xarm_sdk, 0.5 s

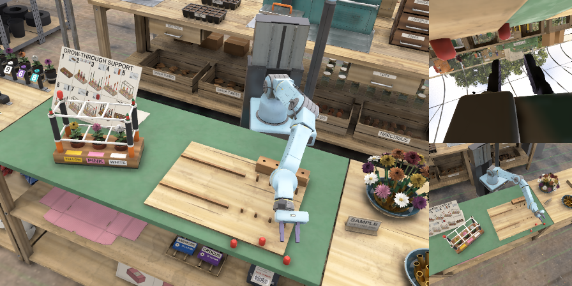R 920 -18 63, 90 2 -44, -2 100 1, 37. Base. Camera 1715 -239 1064, -78 -2 -63, -7 100 5
arm.set_servo_cartesian([919.9, -17.7, 62.6, 178.3, 63.9, 179.6])
arm.set_gripper_position(435)
base.move(0.0, 0.0, 0.0)

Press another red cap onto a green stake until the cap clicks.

arm.set_servo_cartesian([954.8, -17.0, 26.6, 179.4, 62.6, 179.6])
